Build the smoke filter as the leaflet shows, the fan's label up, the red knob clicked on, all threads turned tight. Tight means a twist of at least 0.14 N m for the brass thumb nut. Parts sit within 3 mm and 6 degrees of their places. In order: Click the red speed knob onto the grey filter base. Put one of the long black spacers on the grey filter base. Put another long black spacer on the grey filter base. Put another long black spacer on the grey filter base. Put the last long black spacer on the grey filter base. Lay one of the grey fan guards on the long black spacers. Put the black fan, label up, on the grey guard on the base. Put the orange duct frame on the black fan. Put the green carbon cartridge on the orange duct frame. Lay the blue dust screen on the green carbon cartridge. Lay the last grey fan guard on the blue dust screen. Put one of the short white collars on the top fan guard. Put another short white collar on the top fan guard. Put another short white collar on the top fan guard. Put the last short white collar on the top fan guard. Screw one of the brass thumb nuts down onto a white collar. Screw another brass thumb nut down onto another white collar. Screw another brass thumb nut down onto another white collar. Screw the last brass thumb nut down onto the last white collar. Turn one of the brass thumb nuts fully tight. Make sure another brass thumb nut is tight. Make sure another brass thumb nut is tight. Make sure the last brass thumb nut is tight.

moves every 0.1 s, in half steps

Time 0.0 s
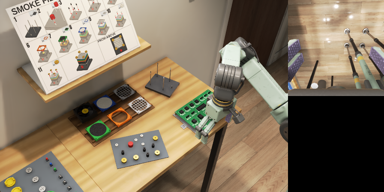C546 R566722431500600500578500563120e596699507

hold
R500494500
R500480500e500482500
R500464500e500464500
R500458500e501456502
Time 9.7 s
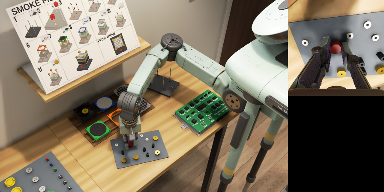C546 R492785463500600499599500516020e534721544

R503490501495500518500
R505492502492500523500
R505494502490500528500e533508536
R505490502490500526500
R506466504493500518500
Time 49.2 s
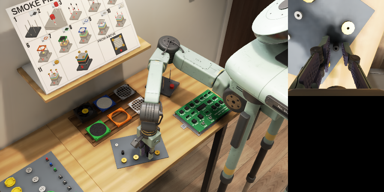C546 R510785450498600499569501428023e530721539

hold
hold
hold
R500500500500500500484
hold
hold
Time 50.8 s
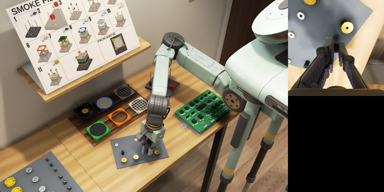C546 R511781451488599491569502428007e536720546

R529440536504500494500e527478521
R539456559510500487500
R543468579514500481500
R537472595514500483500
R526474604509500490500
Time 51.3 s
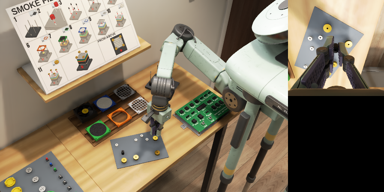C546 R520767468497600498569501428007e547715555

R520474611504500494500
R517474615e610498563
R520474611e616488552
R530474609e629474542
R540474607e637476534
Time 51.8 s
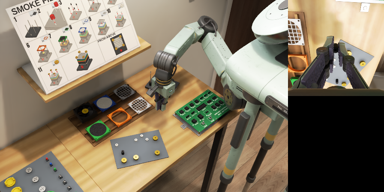C546 R525760496500600499569500428007e576714570

R547474604e640476522
R545474603e634484512
R540476607e631482500
R532480608e612486491
R524484610e592498491
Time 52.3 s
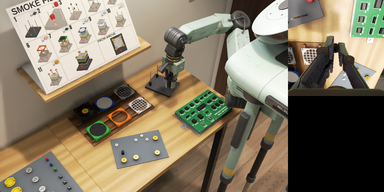C546 R536754521500600499569500428007e611710573

R515490615e581490485
R509496616e562496486
R504500609e538506492
R498504597e526492491
R497504578e517478488
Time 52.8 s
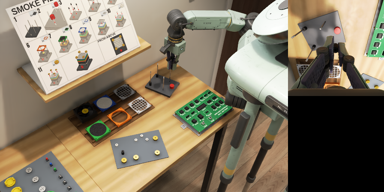C546 R539753552500600499569499428007e625710570

R496502552e509482492
R496502530503500501500e499496498
R497502512
hold
hold
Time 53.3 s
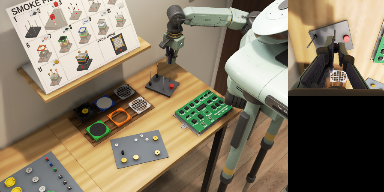C546 R538753560500600500569500428007e627708569

hold
hold
R498512501502500499500
R496526502
R496528502
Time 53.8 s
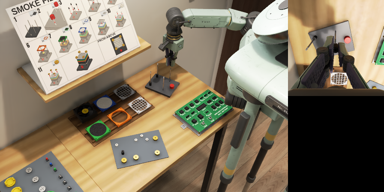C546 R538755560500600501569501428007e626709569

R498524501
R501518502
R501514502
R500514500
R499520498
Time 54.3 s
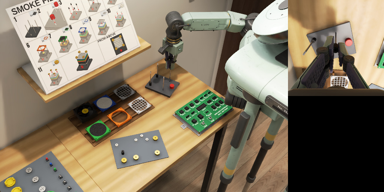C546 R538761560500600501569500428007e627711570

R500530500
R500540500
R500556500
R500564500
R500566500
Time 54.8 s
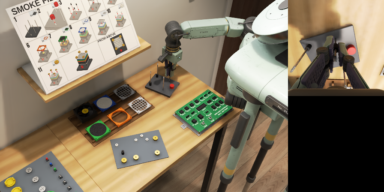C546 R538774560500600501569500428007e627717571

R500558500
R500544500
R500528500
R500514500500500500500
hold
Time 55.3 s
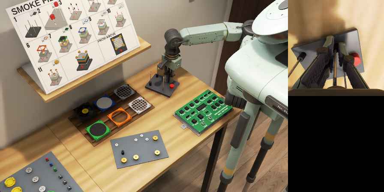C546 R538783560500600501569500428007e627721572

R500500500
hold
R500500500500500500516
hold
hold
hold
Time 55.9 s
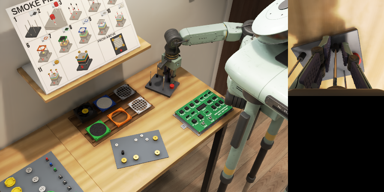C546 R538783560500600501569500428024e627721572

hold
hold
R500496500
R500480500
R500460500
R500430500
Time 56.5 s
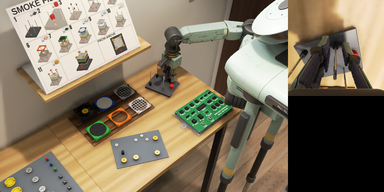C546 R538780560500600501569500428023e627719571

R500408500498500501500
R499400498
R499406494
R499424478500494500500
R502448460500488500500
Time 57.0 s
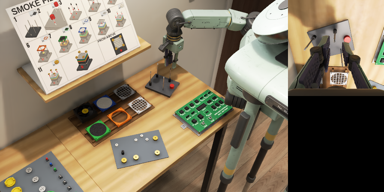C546 R538755558500600500570501429024e627708569

R502472434499482498500
R501490412499478498500
R497498399500474500500
R492502392500472500500
R487506390497472499500
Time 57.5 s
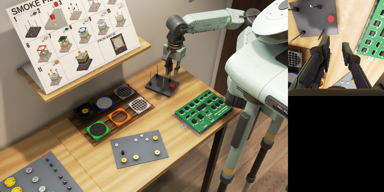C546 R537751536500600501583501444024e620704569

R481512391497472499500
R473518392498472501500
R466522397498472501500
R459524400498472501500e380506500
R451526403498472501500e366524497
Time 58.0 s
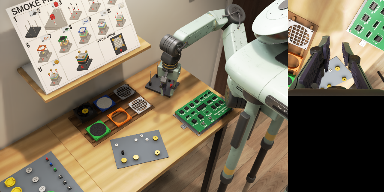C546 R531755511500600501594500465024e596701570

R450526404498472501500e367520484
R453526401498470501500e375504469
R454524400498470501500
R455524402499472503500e382516455
R452524410498474510500e394540461
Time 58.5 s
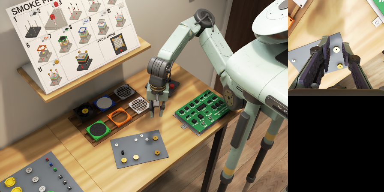C546 R519762486500600501599500490024e563703561

R452524419494476516500
R452520436492478523500
R454516448493480525500
R452520455492482527500
R449524459493484529500
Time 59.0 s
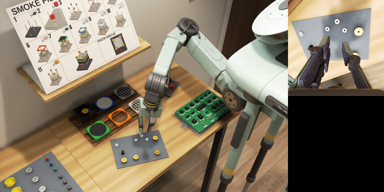C546 R506768467483598495598518511024e549709555

R448526461495484528500
R449528463496482526500
R450530465498482520500
R451530467501482517500
R461524475502486510500
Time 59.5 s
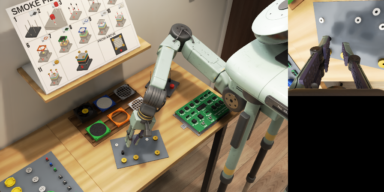C546 R493775457465593488589537525024e542714550

R473518483502490506500
R485510491
R495502498
hold
hold
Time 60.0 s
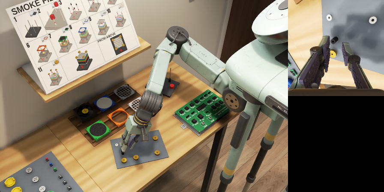C546 R489777455464592488587538530024e539715548

Re499510503
Re495530504
Re491552504
Re488568503
Re489566500
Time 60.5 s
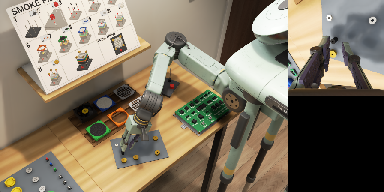C546 R489777455464592488587539530024e538724549

Re493544499
hold
hold
hold
R489504496
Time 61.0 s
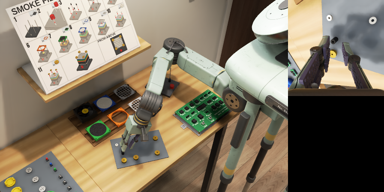C546 R489777455463592488587539530024e537730549

R479510492
R482522493
R490530498
R497524499502500495500
R497512499504500489500
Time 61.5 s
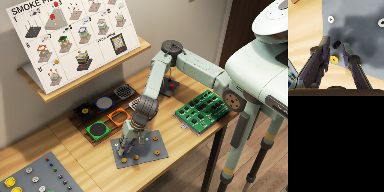C546 R486783453465593488588537530024e535732547

R497506499505500482500
R497506499506500480500
R495504498508500477500
R497504497508500477500
R497504499508500477500
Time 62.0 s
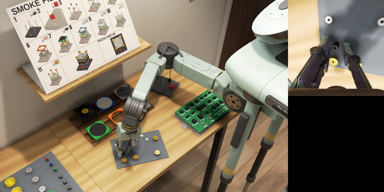C546 R485784453483598494593518532024e530730540

R496504500508500479500
R496504500507500482500
R497502499506500484500
R498504501503500488500
R499504498503500492500
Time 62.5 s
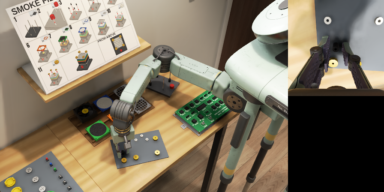C546 R484785453498600499595502532024e525730534

hold
R500500500
hold
R500500500500500500484
hold
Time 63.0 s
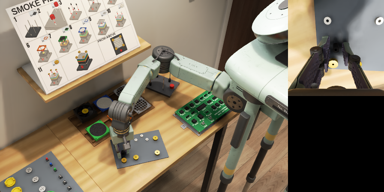C546 R484785453500600500595500532023e525730533

R500500500
hold
hold
hold
hold
R500500500500500500497
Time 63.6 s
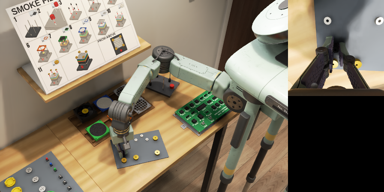C546 R484785453500600500595500532009e525730533

R500498500499500503500
R500494500497500508500
R503492501495500513500
R505494502494500520500
R505496502491500526500e525510537
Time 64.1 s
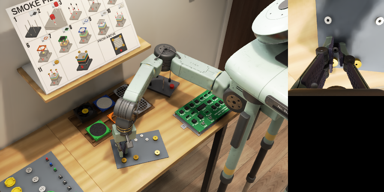C546 R485784453491600497594510532009e527729537

R503498503490500528500
R505498502490500528500
R504496500490500528500
R507478501490500526500
R509448505492500523500
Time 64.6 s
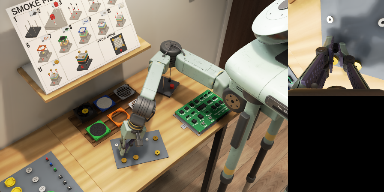C546 R486783453468594490589533530009e534731546

R519430514496500515500
R533436525498500505500
R546454537501500493500
R557466547506500480500
R564474551510500472500e527484521
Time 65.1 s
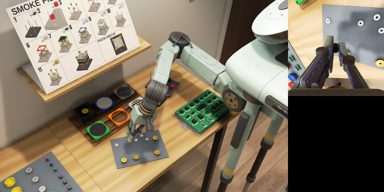C546 R496768461465593488588537530009e543724554

R566478547511500469500
R565482544511500469500
R560482544511498469500
R559480551509500470500
R562478562510500472500e551458526
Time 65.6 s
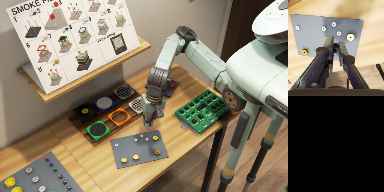C546 R512762473489599496594511532009e549720558

R555478576508500479500e572454534
R542476593505500487500e600454544
R536476604e615478548
R537474606e626480544
R544478601e625486533
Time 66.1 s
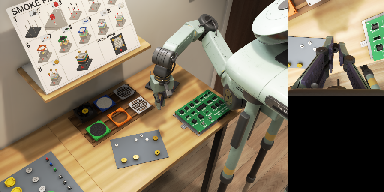C546 R524756497499600500595501532009e576712569

R548480601e635484524
R549486603e632490513
R543490604e625490502
R525496603e602490495
R505498607e573504497
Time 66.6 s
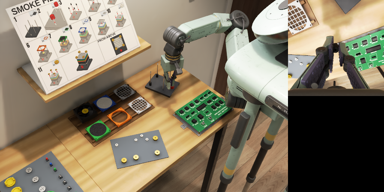C546 R534753524499600499595501532009e609710573

R487502600e540502496
R476504585e518484492
R471504565e504480494
R476502545
R483502527
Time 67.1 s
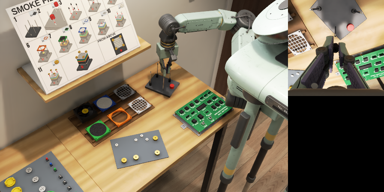C546 R530753543500600499595500532009e614708572

hold
hold
hold
hold
R500512500
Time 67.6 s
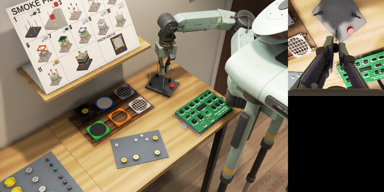C546 R529753545500600500595500532009e614708572

R502524499
R502528499502500499500
R502524499
R500518500
R500514500
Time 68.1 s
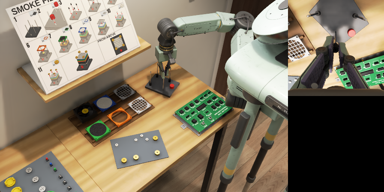C546 R529759545500600501595500532009e614711572

R500514500
R500518500
R500530500
R500542500
R500556500
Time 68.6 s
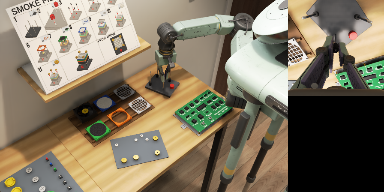C546 R529766545500600501595500532009e614714573

R500564500
R500564500
R500560500
R500544500
R500526500
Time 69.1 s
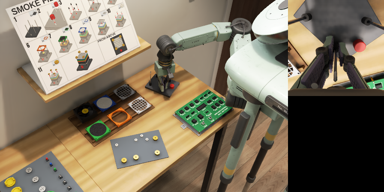C546 R529781545500600501595500532009e614721575

R500512500
R500504500
hold
hold
R500500500500500500514
hold
